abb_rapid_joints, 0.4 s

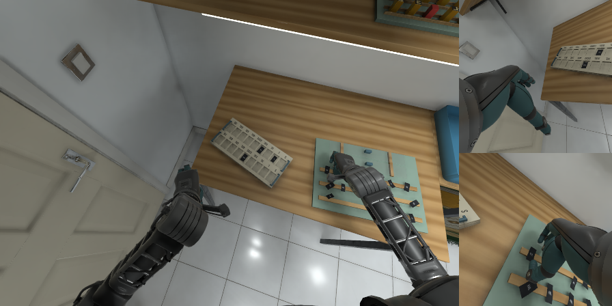R joints -39 33 19 123 13 -59 43, 343 -469 35, 1 1 -100, 84 -54 0, 29, tips 16 16 107, 16 77 108, 6 44 74, -10 40 66. L joints 15 20 -51 136 -6 -107 52, 368 48 179, 0 0 -100, -100 0 0, 96, tips 15 12 123, 21 -106 124, 4 -106 125, -13 -107 122. Torso joints 555. Base. Head -15 66. Camera 217 -16 756, 39 -11 -92, -27 -96 0
T_ROB_R: MoveAbsJ [-39.0,32.7,19.2,123.3,13.0,-59.3,43.4], vmax, fine, tool0;
T_ROB_R: g_MoveTo 28.8;
T_ROB_R: Set_thumb [15.9,16.5,106.7];
T_ROB_R: Set_index [16.0,77.1,107.7];
T_ROB_R: Set_middle [6.3,43.5,74.0];
T_ROB_R: Set_ring [-9.8,40.1,66.1];
T_ROB_L: MoveAbsJ [14.7,20.0,-51.1,135.8,-5.8,-106.6,52.0], vmax, fine, tool0;
T_ROB_L: g_MoveTo 96.0;
T_ROB_L: Set_thumb [15.0,12.0,123.1];
T_ROB_L: Set_index [21.1,-105.6,124.2];
T_ROB_L: Set_middle [4.0,-106.2,125.3];
T_ROB_L: Set_ring [-12.6,-106.9,121.5];
Set_torso [555.2];
Set_base [0.0,0.0,0.0];
Set_head [-15.4,66.4];

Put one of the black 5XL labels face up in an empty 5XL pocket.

T_ROB_R: MoveAbsJ [-37.5,31.6,17.4,121.4,10.4,-58.9,44.2], vmax, fine, tool0;
T_ROB_R: g_MoveTo 28.6;
T_ROB_R: Set_thumb [15.9,16.3,106.4];
T_ROB_R: Set_index [15.9,77.1,107.6];
T_ROB_R: Set_middle [6.3,43.5,73.4];
T_ROB_R: Set_ring [-9.8,40.1,65.7];
Set_base [0.1,0.0,0.0];
